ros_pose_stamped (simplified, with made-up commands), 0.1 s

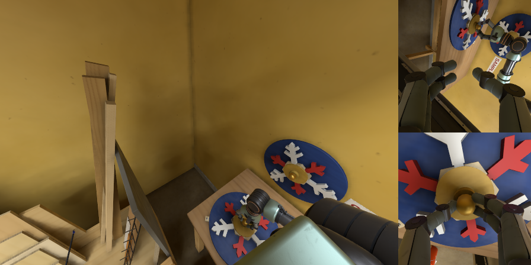R 241 -356 909, 0 0 -100, -85 -52 0, 21, tips 0 -20 145, 12 19 146, -12 19 146. L 154 36 1089, -4 -85 -53, 34 -51 79, 25, tips 0 21 145, 12 -20 147, -12 -20 147. Base. Head -26 39. Camera 127 -38 1690, 70 -34 -63, -44 -90 0
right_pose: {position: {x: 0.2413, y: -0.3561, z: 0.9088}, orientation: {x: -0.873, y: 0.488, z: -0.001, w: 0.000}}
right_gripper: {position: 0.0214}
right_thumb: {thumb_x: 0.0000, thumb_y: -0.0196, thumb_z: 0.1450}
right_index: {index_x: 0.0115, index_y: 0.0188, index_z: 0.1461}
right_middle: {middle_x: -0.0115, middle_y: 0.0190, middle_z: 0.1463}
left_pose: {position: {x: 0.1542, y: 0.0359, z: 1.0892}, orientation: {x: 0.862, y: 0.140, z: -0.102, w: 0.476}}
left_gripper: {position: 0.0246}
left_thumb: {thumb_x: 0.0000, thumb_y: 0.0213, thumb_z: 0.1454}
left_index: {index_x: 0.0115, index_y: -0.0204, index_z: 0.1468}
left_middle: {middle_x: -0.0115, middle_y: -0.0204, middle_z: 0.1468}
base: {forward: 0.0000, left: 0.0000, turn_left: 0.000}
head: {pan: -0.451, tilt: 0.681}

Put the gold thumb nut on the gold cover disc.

right_pose: {position: {x: 0.2410, y: -0.3565, z: 0.9090}, orientation: {x: -0.903, y: 0.430, z: -0.001, w: 0.000}}
right_gripper: {position: 0.0235}
right_thumb: {thumb_x: 0.0000, thumb_y: -0.0216, thumb_z: 0.1450}
right_index: {index_x: 0.0115, index_y: 0.0194, index_z: 0.1458}
right_middle: {middle_x: -0.0115, middle_y: 0.0196, middle_z: 0.1461}
left_pose: {position: {x: 0.1541, y: 0.0358, z: 1.0892}, orientation: {x: 0.862, y: 0.141, z: -0.102, w: 0.475}}
left_gripper: {position: 0.0250}
left_thumb: {thumb_x: 0.0000, thumb_y: 0.0212, thumb_z: 0.1457}
left_index: {index_x: 0.0115, index_y: -0.0208, index_z: 0.1469}
left_middle: {middle_x: -0.0115, middle_y: -0.0208, middle_z: 0.1469}
head: {pan: -0.448, tilt: 0.681}
